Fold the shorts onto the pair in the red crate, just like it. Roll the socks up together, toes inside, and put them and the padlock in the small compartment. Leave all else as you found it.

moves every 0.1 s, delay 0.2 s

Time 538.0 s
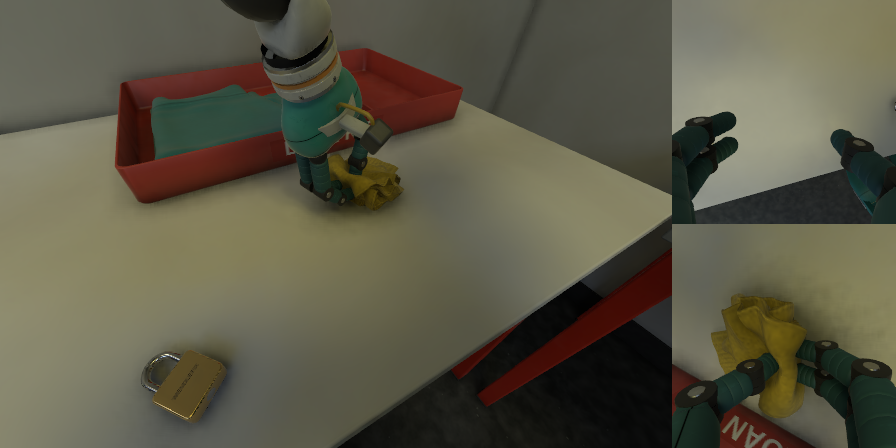C545 R504555325526593528435538434008t500488643i512513645m488513645e538450331 L406516255496598517598500518078t500548646i512453647m488453647e390479176 E460545

R503474504493510508500
R503472504493511508500
R504473506495513508500m500486495
R504473507496514508500
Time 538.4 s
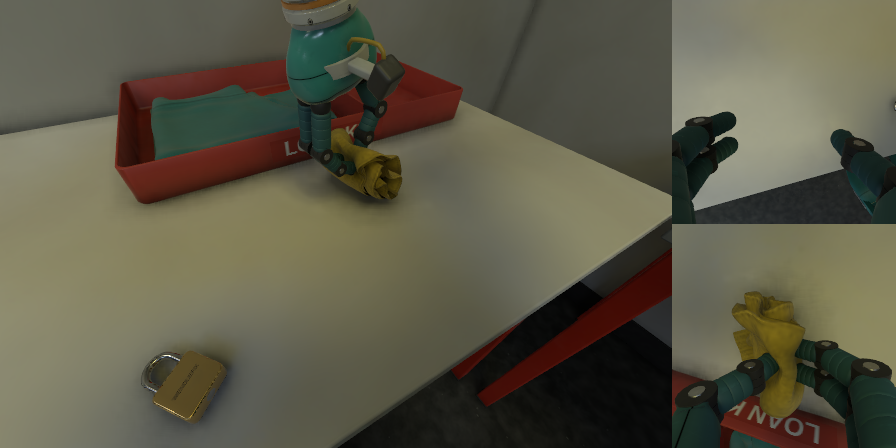C545 R505546326519597516423524441008t500488643i512513645m488513645e549443331 L406516255496598518598501518078t500548646i512453647m488453647e390479176 E460545

R504474507496514508500
R505475507496513508500i500487495
R505477508495513508500
R505478510496514507500
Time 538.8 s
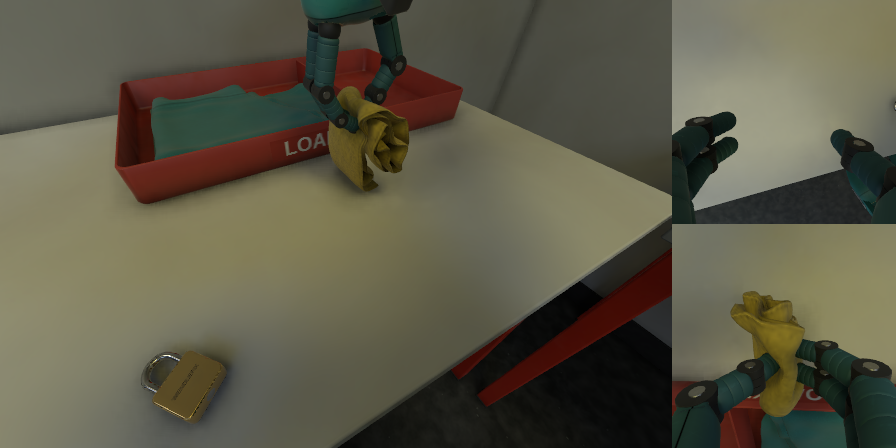C545 R507534329509599506411511457007t500489643i512513645m488513646e564438330 L406516255496598517598500518078t500548646i512453647m488453647e390480176 E460545

R505479511497514507500
R506480512498515507500e523495492
R506482515499515506500e521494492
R506483517499515506500
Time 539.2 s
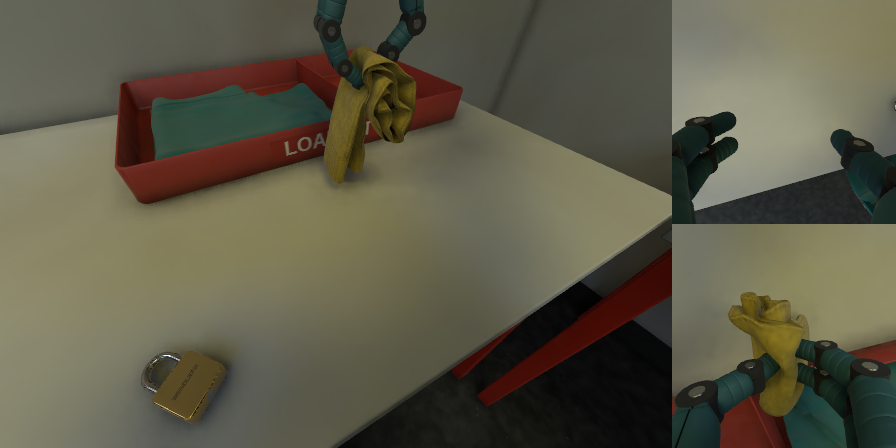C545 R509524333498600500403498476007t500489643i512513645m488513646e577436328 L406516255496598517598500518078t500548646i512453647m488453647e390480176 E460545

R506486517499514505500
R505486516500513505500t500516493
R504490513500510504500
R503494510500506502500
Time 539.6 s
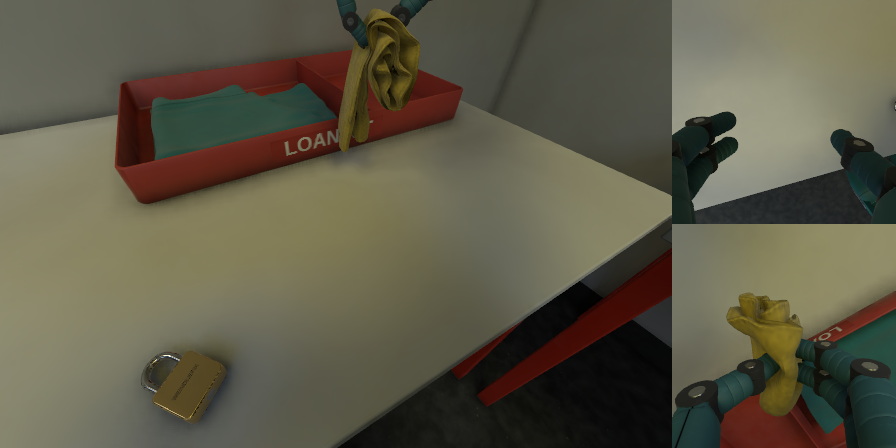C545 R511517340489599500401489498007t500489643i512513645m488513646e586435325 L406516255496598517598500518078t500548646i512453647m488453647e390480176 E460545

R501497505500503501500m500485494
Rt500516492i500486495
R500500500
hold
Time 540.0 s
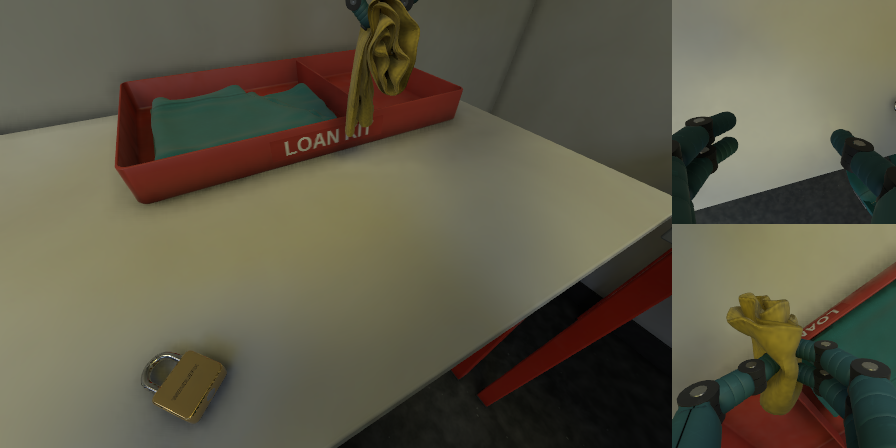C545 R512514344486599501401486506007t500489643i512513645m488513646e589435323 L406516255496598517598501518078t500548646i512453647m488453647e390480176 E460545

Ri500486494
hold
hold
hold
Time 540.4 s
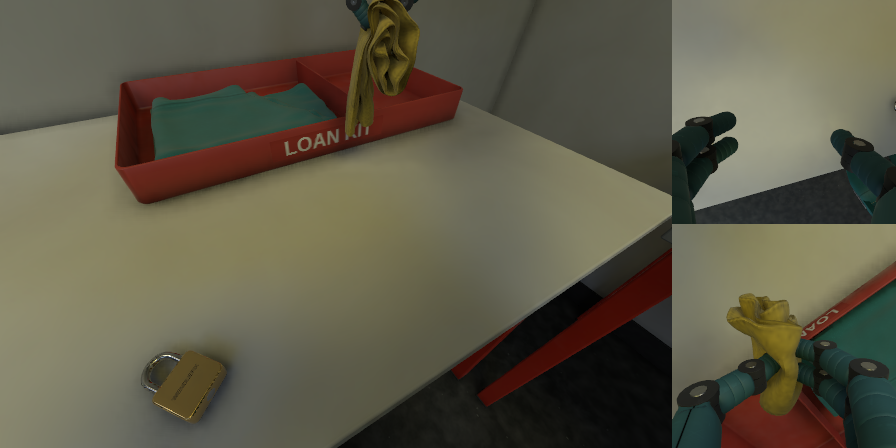C545 R512515344486599501401486506007t500489643i512513646m488513646e589435323 L406516255496598517598501518078t500548646i512453647m488453647e390480176 E460545

hold
hold
hold
hold
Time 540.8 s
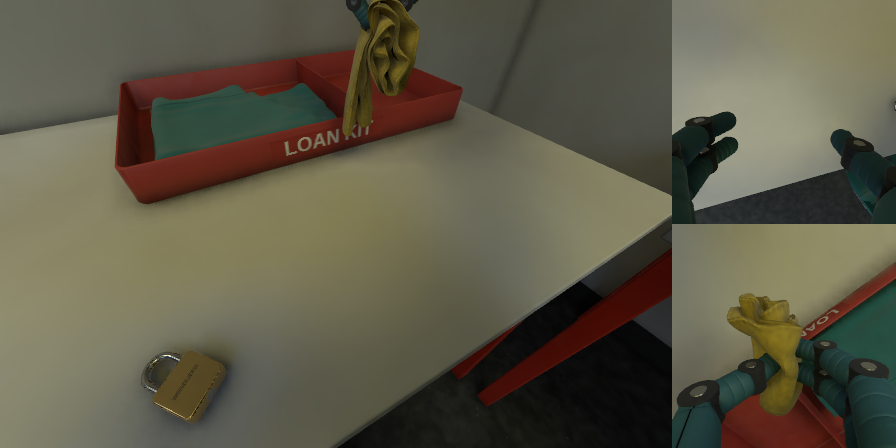C545 R512515344486599501401486506007t500489643i512513646m488513646e589435323 L406516255496598517598501518078t500548646i512453647m488453647e390480176 E460545

hold
hold
hold
hold
hold
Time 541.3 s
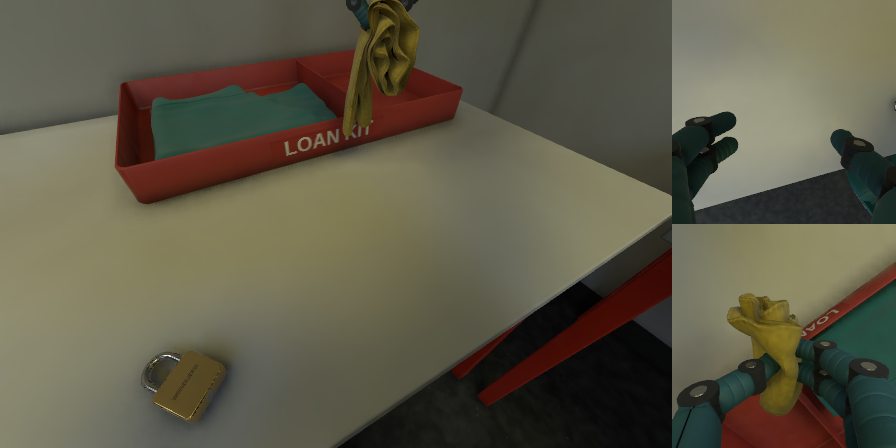C545 R512515344486599501401486506007t500489643i512513646m488513646e589435323 L406516255496598517598501518078t500548646i512453647m488453647e390480176 E460545

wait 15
R501500501500501500500
R502499505500503500500
R504498509500506501500
R506497515500509501500
R508496520500511501500
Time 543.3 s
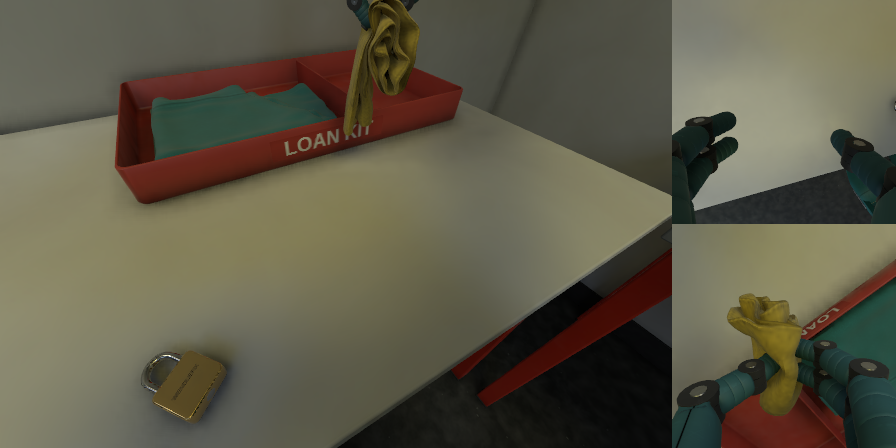C545 R512514345486599502401486508007t500489643i512513646m488513646e589435323 L406516255496598517598501518078t500548646i512453647m488453647e390480176 E460545

R509496524500513501500
R509496526501515501500
R509497527501515501500
R509499527500515501500m500485494e499499500
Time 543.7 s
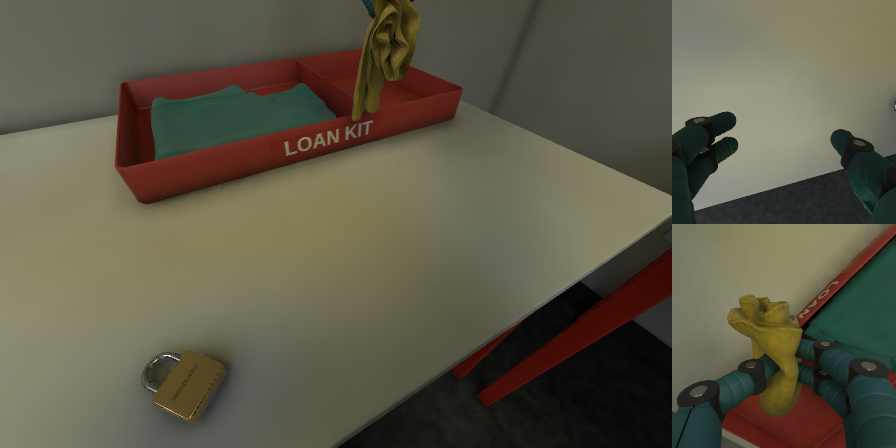C545 R515513353485599504404485524006t500489643i512513646m488513646e591435323 L406516255496598517598501518078t500548646i512453647m488453647e390480176 E460545

R509500528500515501500e496498501
R508500529501515501500t500517492
R509502529501514500500
R509502529500514500500
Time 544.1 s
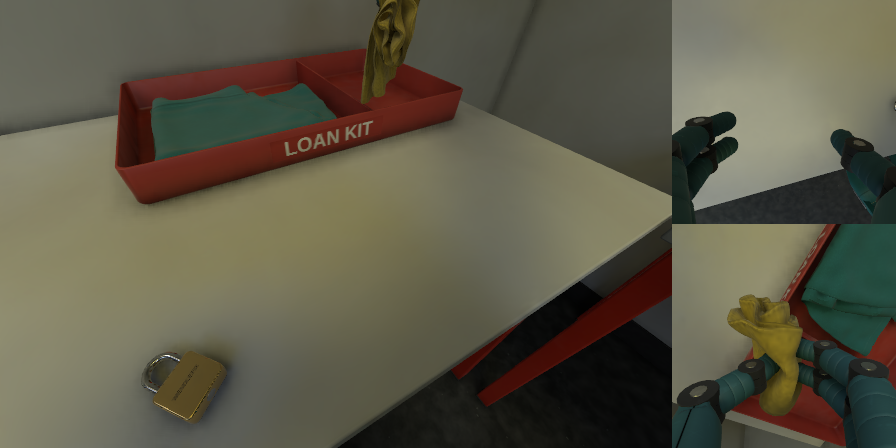C545 R519512365485599507412483545006t500489643i512513646m488513646e590436323 L406516255496598517598501518078t500548646i512453647m488453647e390480176 E460545

R508502529500514500500m500484493
R508503529501514500500
R507504529501514500500
R505505527500514500500
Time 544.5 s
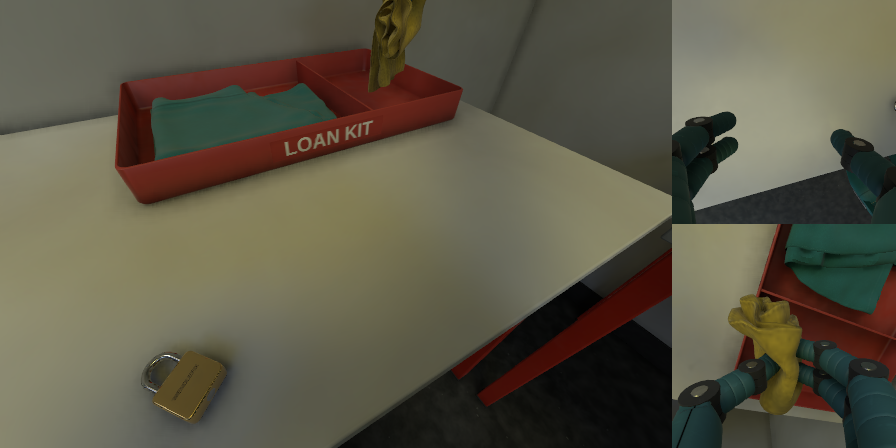C545 R523513378487599511424483562006t500490644i512513646m488513646e586437325 L406516255496598517598501518078t500548646i512453647m488453647e390480176 E460545

R503507525500513500500
R501508523500512499500
R499512522500510499500
R498517520499508499500i500486494
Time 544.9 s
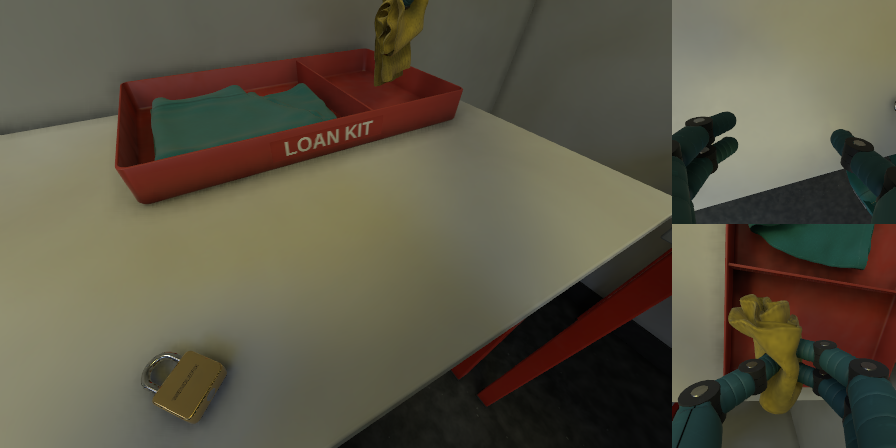C545 R525516390489599513438483577006t500490644i512513646m488513646e580440328 L406516255496598517598501518078t500548646i512453647m488453647e390480176 E460545

R498521518499507499500e476514508
R498521515499506499500e478514506
R497517511500504500500
R498512507500503500500
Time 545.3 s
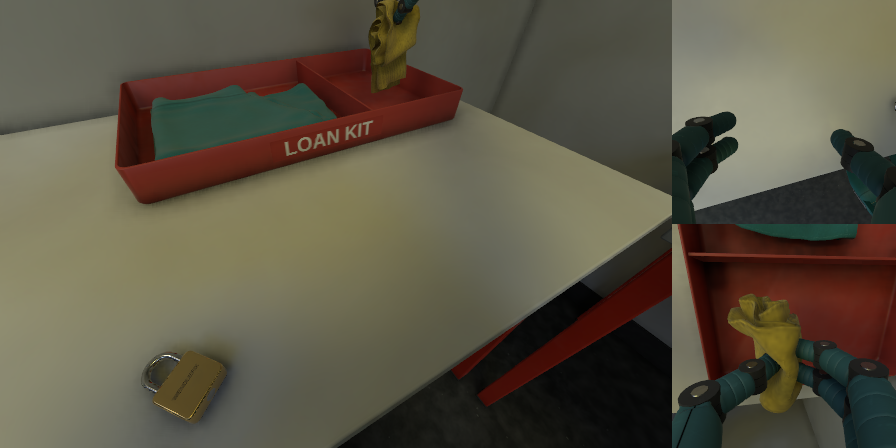C545 R524523399492599512449485585006t500489644i512512646m488512646e570446332 L406516255496598517598501518078t500548646i512453647m488453647e390480176 E460545

R499506504
hold
R500500500
hold
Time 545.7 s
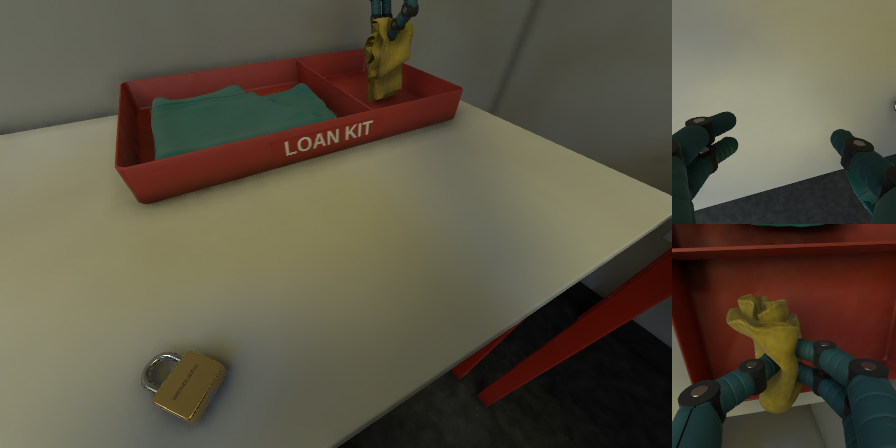C545 R524528403493599512453486587006t500489644i512512646m488512646e564450333 L406516255496598517598501518078t500548646i512453647m488453647e390480176 E460545

hold
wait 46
R499503501
R499506503
R498508505
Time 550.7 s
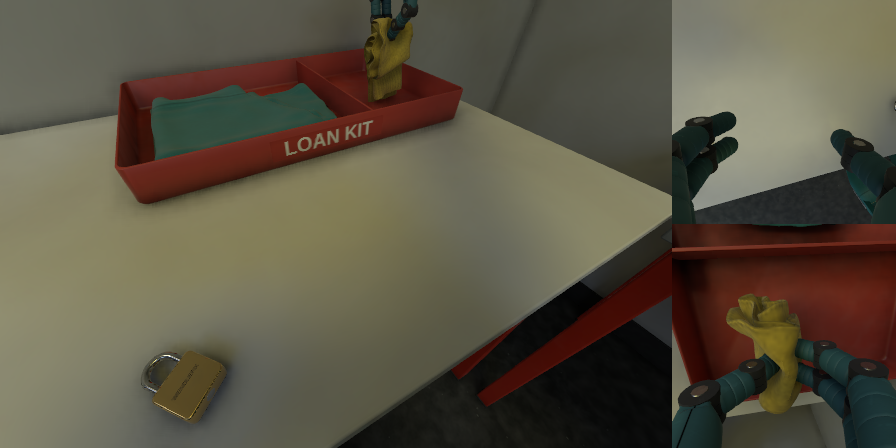C545 R524528403493599512453486587006t500489644i512512646m488512646e564450333 L406516255496598517598501518078t500548646i512453647m488453647e390480176 E460545

R496509507
R495511508501501500500
R495512509502501501500
R494511511503500502500
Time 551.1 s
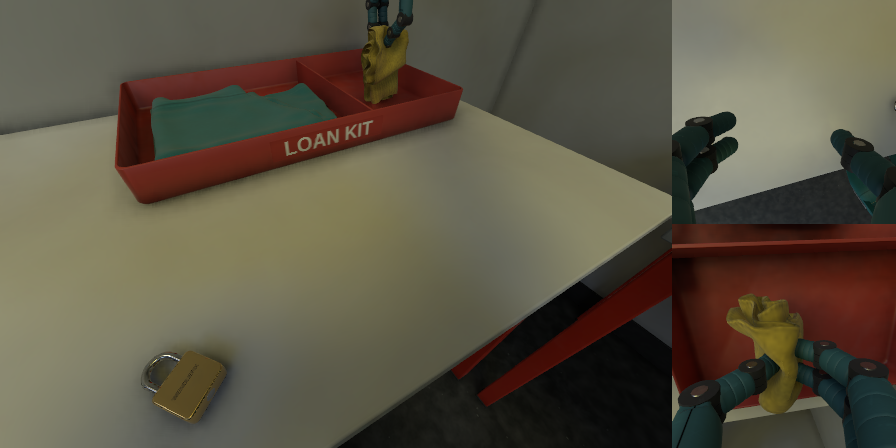C545 R522532405493599512453486587006t500489644i512512646m488512646e561454334 L406516255496598517598501518078t500548646i512453647m488453647e390480176 E460545

R494511512503500502500
R494510512504500502500i500486494
R493510513504500502500
R494510513505500502500
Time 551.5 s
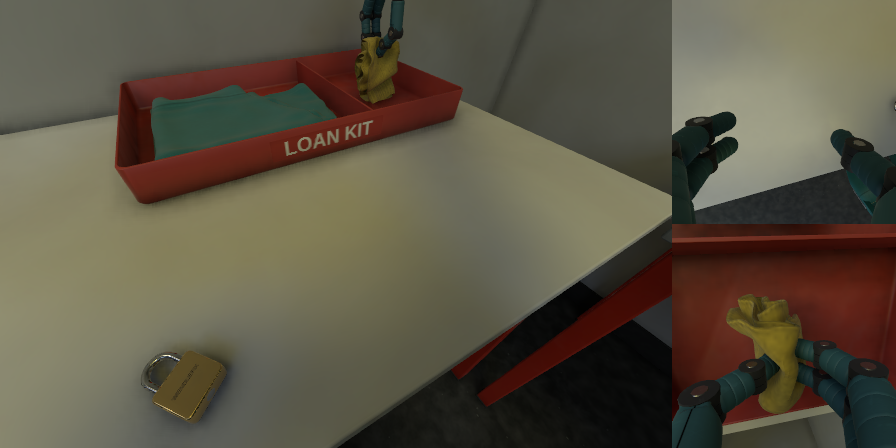C545 R520537410491598516453482587006t500489644i512512646m488512646e556460335 L406516255496598517598501518078t500548646i512453647m488453647e390480176 E460545

R493509512506500503500
R494507511506500503500
R495507510505500502500
R496506508504501502500
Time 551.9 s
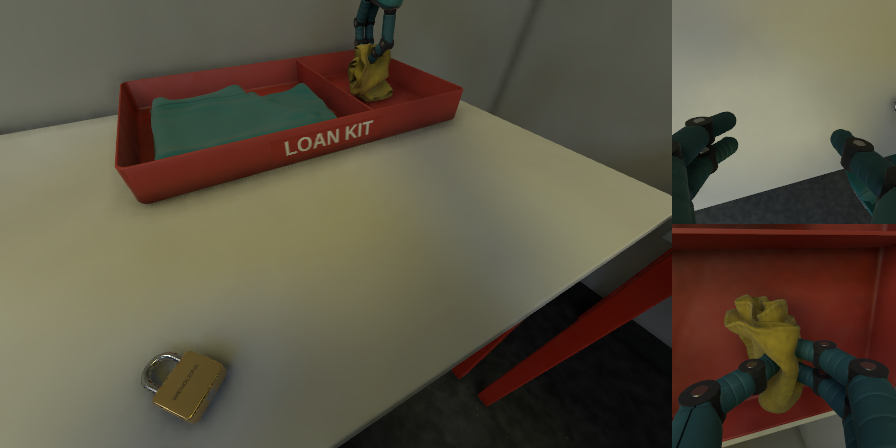C545 R517541415487596523454473585006t500490644i512512646m488512646e552466334 L406516255496598517598501518078t500548646i512453647m488453647e390480176 E460545

R496504506503501502500
R499502503502500501500
R500501501
hold
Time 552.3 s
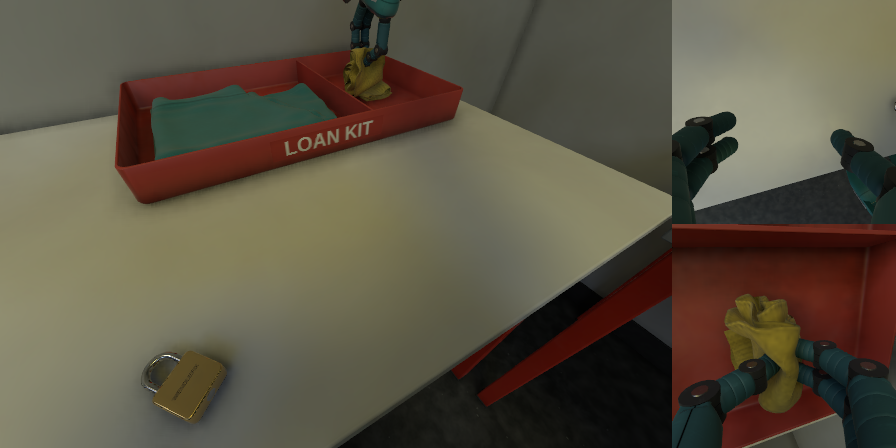C545 R515543418485595528455468583006t500490644i512512646m488512646e550470334 L406516255496598517598501518078t500548646i512453647m488453647e390480176 E460545

hold
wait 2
R502501499502500501500
R503502497504500502500
R504503494507500504500e529477501
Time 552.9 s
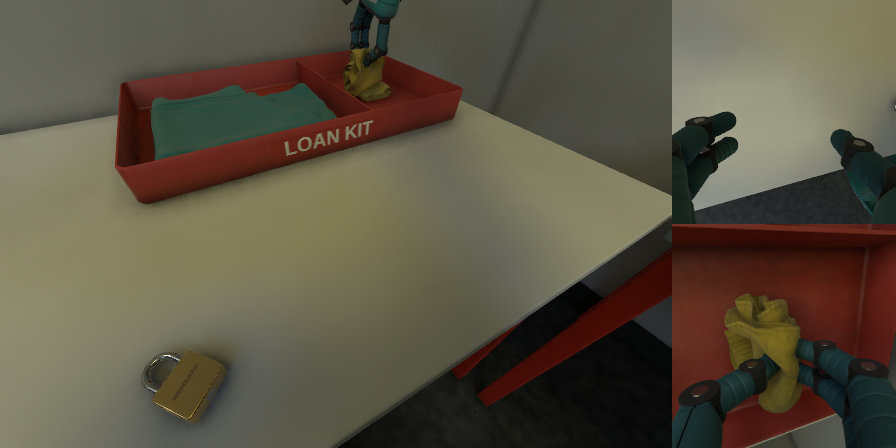C545 R515543419485595529455467583006t500490644i512512646m488512646e550470334 L406516255496598517598501518078t500548646i512453647m488453647e390480176 E460545

R504504491509500505500e530475499
R506505489510501505500e530478498
R506506489511501506500e524481497
R506506489510500505500e516484497
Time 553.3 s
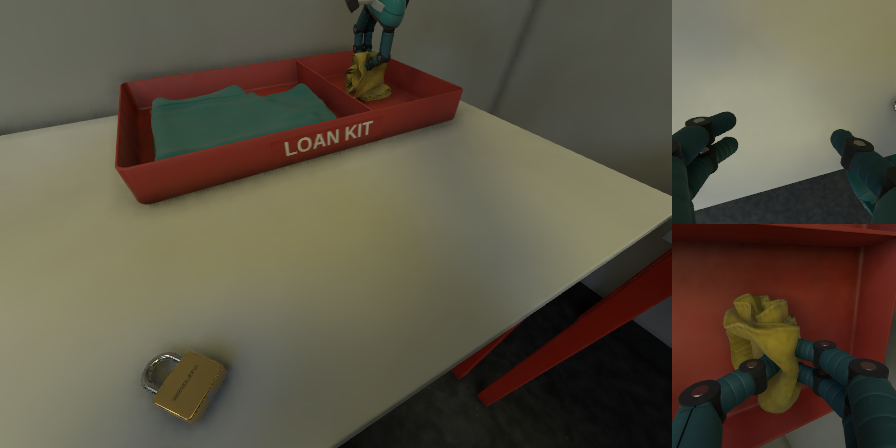C545 R516545416480590538457457579006t500490644i512512646m488512646e562461334 L406516255496598518598501518078t500548646i512453647m488453647e390480175 E460545

R505504490508500505500e510487497
R506508490506500503500e506492498
R505509489505500503500e505494499
R504509488504500504500e512500498
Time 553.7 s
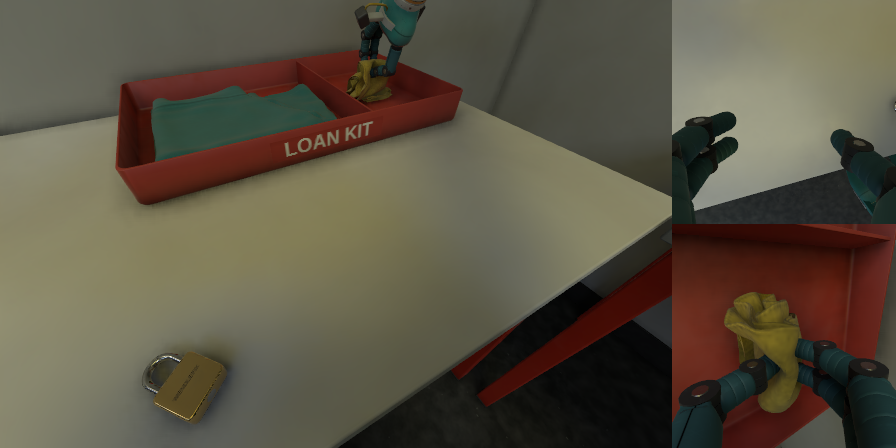C545 R519547412473582551461443572005t500490644i512512646m488512646e569454333 L406516255496598517598501518078t500548646i512453647m488453647e390480175 E460545

R504508490504500503500e520509498
R504503494505500503500e521511497
R503503496504500502500e516510497
R501500499e509506498
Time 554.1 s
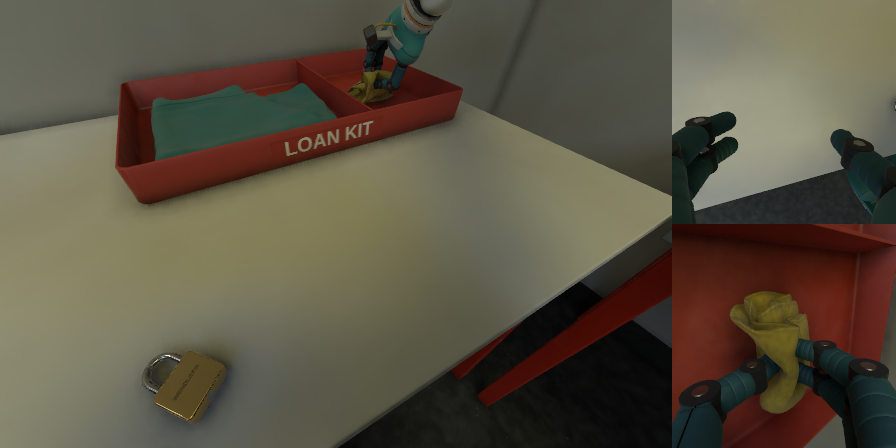C545 R521551407470577556464436568005t500490644i512512646m488512646e575455333 L406516255496598517598501518078t500548646i512453647m488453647e390480176 E460545

hold
hold
hold
R501502498497500498500
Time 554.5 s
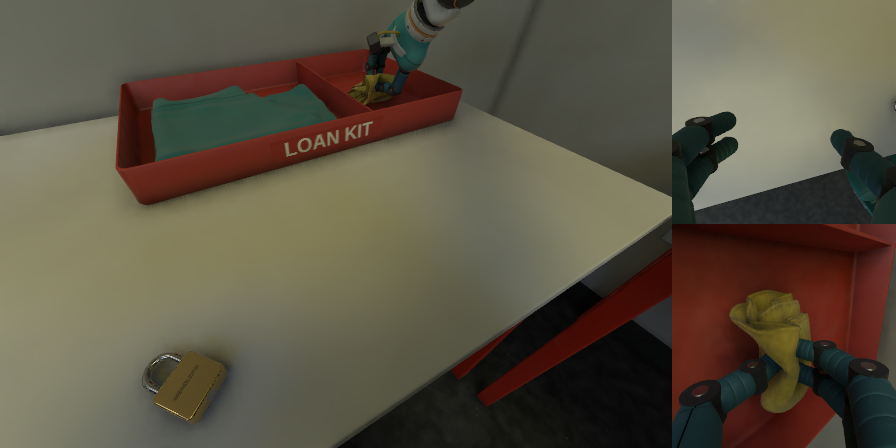C545 R521552406468575559465433566005t500490644i512512646m488512646e579458332 L406516255496598517598500518078t500548646i512453647m488453647e390480176 E460545

R501502498494500497500t500514493i500488495m500486494
R500501498493500497500t500510496i500491497m500490496e478485503
R501500499493500496500t500501500i500498499m500497499e480487502
R501500499493500496500t500495501i500502500m500502500
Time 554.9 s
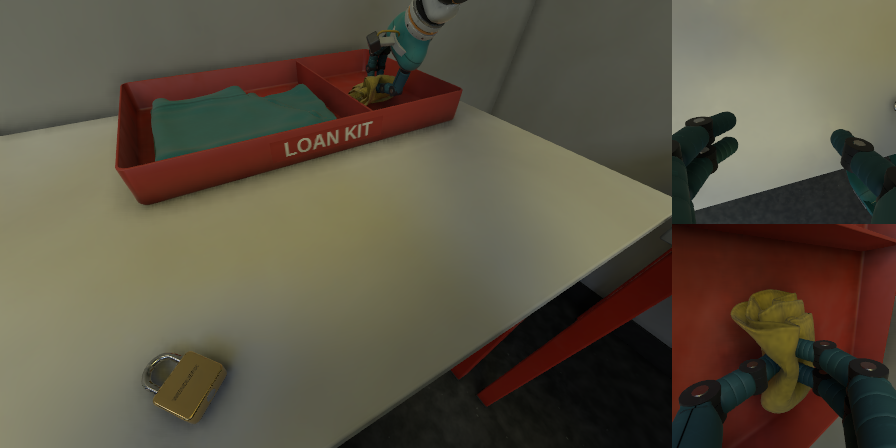C545 R522552406470578555463437568005t500490644i512512646m488512646e575455333 L406516255496598517598501518078t500548646i512453647m488453647e390480176 E460545

R500499499493500496500t500492501i500504500m500505500
R501500498491500495500t500495501m500503501
R502501497489500494500t500493500i500506500m500506500
R501501497488500494500t500497500i500503500m500503500
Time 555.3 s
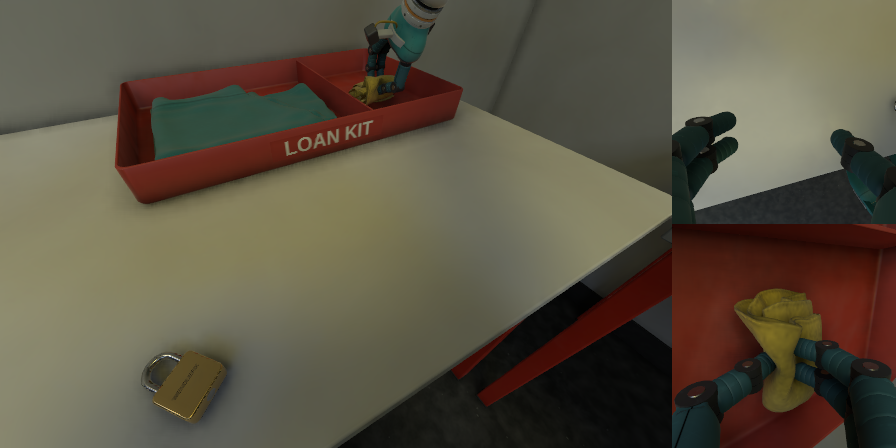C545 R522552405475584547460446574014t500484645i512515646m488515646e569451333 L406516255496598517598501518078t500548646i512453647m488453647e390480176 E460545

R500501497488500494500t500496500i500504501m500504500
R501501497489500494500i500502500
R501500497490500495500t500497500i500504500m500504500
R501501498490500495500t500499500i500502500m500502500
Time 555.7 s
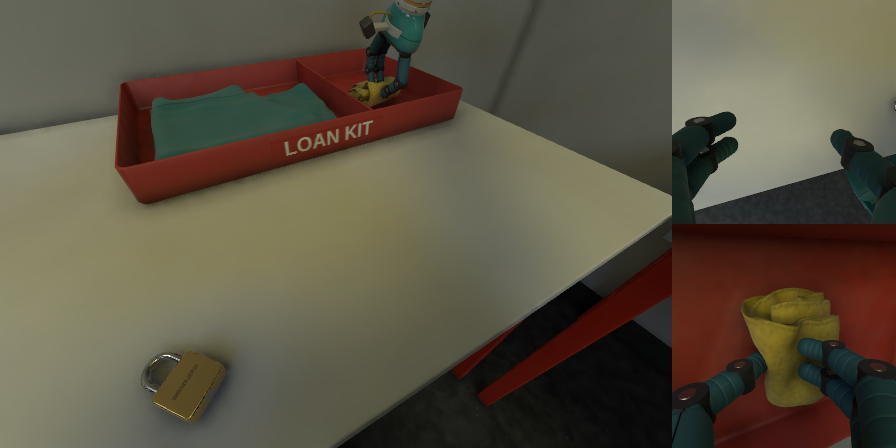C545 R523552404483593532456464582024t500479646i512520646m488520647e569456334 L406516255496598517598501518078t500548646i512453647m488453647e390480176 E460545

R501501498491500495500t500496500i500505500m500505500
R502501497492500495500t500499500i500502500m500503500
R502500498493500496500t500495500i500505500m500507500
R501501498493500496500m500507500
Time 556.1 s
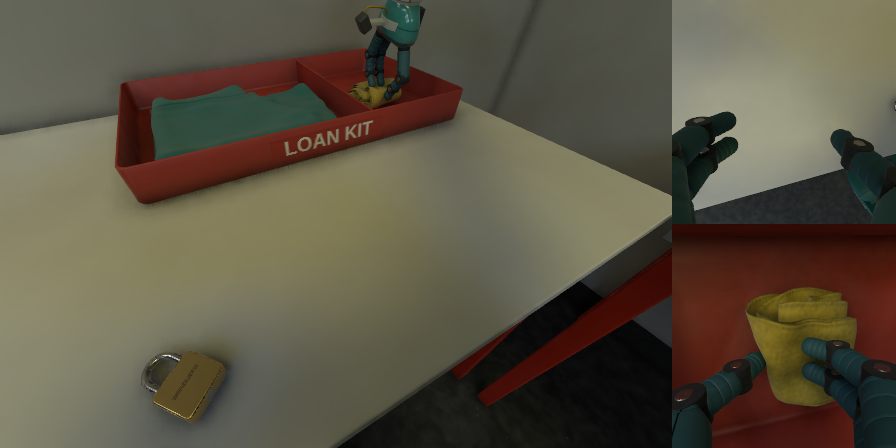C545 R524553402491598518453480586030t500476646i512523647m488523647e563461335 L406516255496598517598501518078t500548646i512453647m488453647e390480176 E460545

R501501498495500497500
hold
Ri500501500
hold
